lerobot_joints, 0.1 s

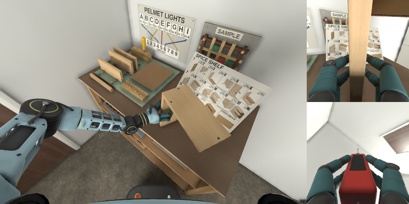R joints 101 55 -41 72 -17 43 -8, 475 -280 895, 26 75 61, -40 66 -64, 30, tips 19 -22 130, 19 24 130, -19 26 130, -19 -25 130. L joints 69 24 -122 86 -93 -40 -102, 491 -89 151, 44 -90 -1, -90 -44 3, 10, tips 19 14 130, 19 -12 130, -19 -13 130, -19 13 130. Torso joints 771. Base. Head 0 52. Camera 129 -2 664, 61 0 -79, 0 -100 0
{"right_j1.pos": 100.8, "right_j2.pos": 54.6, "right_j3.pos": -40.7, "right_j4.pos": 71.7, "right_j5.pos": -17.0, "right_j6.pos": 43.3, "right_j7.pos": -7.6, "right_grip.pos": 27, "right_thumb_x.pos": 19.1, "right_thumb_y.pos": -22.4, "right_thumb_z.pos": 129.8, "right_index_x.pos": 18.6, "right_index_y.pos": 23.7, "right_index_z.pos": 130.0, "right_middle_x.pos": -18.6, "right_middle_y.pos": 25.7, "right_middle_z.pos": 130.1, "right_ring_x.pos": -18.6, "right_ring_y.pos": -24.6, "right_ring_z.pos": 130.4, "left_j1.pos": 69.3, "left_j2.pos": 23.8, "left_j3.pos": -121.6, "left_j4.pos": 86.2, "left_j5.pos": -93.0, "left_j6.pos": -40.2, "left_j7.pos": -102.3, "left_grip.pos": 9, "left_thumb_x.pos": 19.1, "left_thumb_y.pos": 14.1, "left_thumb_z.pos": 129.6, "left_index_x.pos": 18.6, "left_index_y.pos": -12.4, "left_index_z.pos": 130.2, "left_middle_x.pos": -18.6, "left_middle_y.pos": -13.4, "left_middle_z.pos": 130.3, "left_ring_x.pos": -18.6, "left_ring_y.pos": 13.1, "left_ring_z.pos": 129.8, "t1.pos": 771.1, "forward.pos": 0.0, "left.pos": 0.0, "turn_left.pos": 0.0, "pan.pos": 0.0, "tilt.pos": 51.9}

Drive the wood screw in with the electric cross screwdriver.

{"right_j1.pos": 104.4, "right_j2.pos": 61.6, "right_j3.pos": -54.1, "right_j4.pos": 84.2, "right_j5.pos": -27.9, "right_j6.pos": 22.3, "right_j7.pos": 4.1, "right_grip.pos": 14, "right_thumb_x.pos": 18.1, "right_thumb_y.pos": 12.5, "right_thumb_z.pos": 111.9, "right_index_x.pos": 22.6, "right_index_y.pos": -28.3, "right_index_z.pos": 90.0, "right_middle_x.pos": -15.6, "right_middle_y.pos": -28.4, "right_middle_z.pos": 83.1, "right_ring_x.pos": -16.6, "right_ring_y.pos": 28.3, "right_ring_z.pos": 81.4, "left_j1.pos": 69.2, "left_j2.pos": 23.9, "left_j3.pos": -121.7, "left_j4.pos": 86.2, "left_j5.pos": -92.9, "left_j6.pos": -40.2, "left_j7.pos": -101.6, "left_grip.pos": 0, "left_thumb_x.pos": 19.5, "left_thumb_y.pos": -20.1, "left_thumb_z.pos": 108.4, "left_index_x.pos": 17.6, "left_index_y.pos": 35.5, "left_index_z.pos": 78.2, "left_middle_x.pos": -19.6, "left_middle_y.pos": 35.5, "left_middle_z.pos": 79.3, "left_ring_x.pos": -19.6, "left_ring_y.pos": -34.0, "left_ring_z.pos": 83.8, "t1.pos": 771.1, "forward.pos": 0.1, "left.pos": -0.2, "turn_left.pos": 0.0, "pan.pos": -0.1, "tilt.pos": 52.0}
